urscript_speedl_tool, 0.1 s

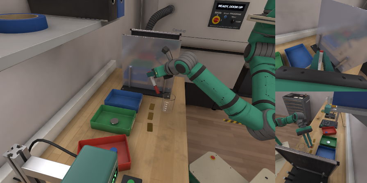R 91 389 774, -41 56 72, 84 -8 54, 16. Camera 588, 2 55 84, 100 -4 0

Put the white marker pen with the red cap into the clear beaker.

speedl(in_tool([-0.012, 0.128, -0.094, -0.35, 0.46, 0.41]), a=5)
rq_move(255)
